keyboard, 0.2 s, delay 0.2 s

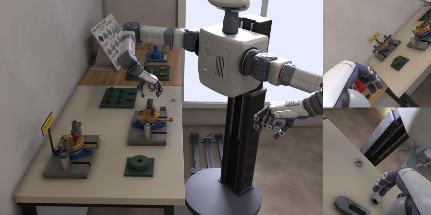R -64 762 1521, 0 100 -1, 99 0 17, 58, tips 15 10 125, 24 83 125, 7 84 125, -10 40 66, -21 39 59. L 314 561 868, -29 95 11, 89 31 -32, 38, tips 15 -20 124, 24 -73 125, 6 -73 125, -10 -40 66, -22 -39 59. Camera 842, -1 48 88, 100 1 0

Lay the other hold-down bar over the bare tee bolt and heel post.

R> f4 w2 L> x1
